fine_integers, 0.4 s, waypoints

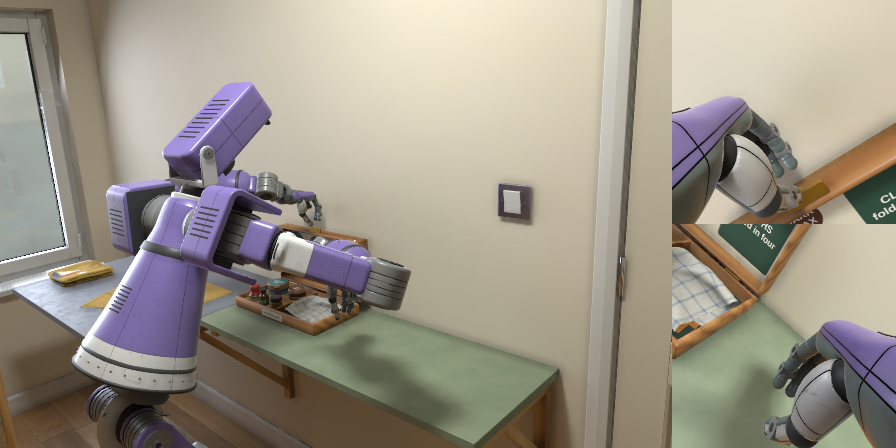R 410 -129 121, 0 0 -100, 98 18 0, 28, tips 15 25 124, 24 68 125, 6 69 126, -10 40 66. L 631 202 288, 38 1 -93, -93 -1 -38, 16, tips 15 -32 124, 24 -62 126, 6 -63 125, -10 -40 66. Base. Camera -601 -1154 730, 68 69 -24, 70 -71 -6
40977,-12875,12112,20084,24139,57,2824,1474,2499,12426,2366,6794,12513,605,6852,12567,-1013,4012,6562,63089,20187,28759,-20165,19978,-3913,1585,1511,-3156,12438,2355,-6222,12558,627,-6259,12491,-976,-4010,6648,0,0,0

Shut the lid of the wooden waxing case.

40990,-12819,12113,20087,24126,51,2863,1464,2507,12426,2359,6729,12509,603,6839,12563,-1012,4027,6526,62940,20194,27236,-20084,20138,-3881,1512,1515,-3211,12372,2355,-6132,12478,628,-6176,12491,-1025,-4010,6636,-3,-28,-1
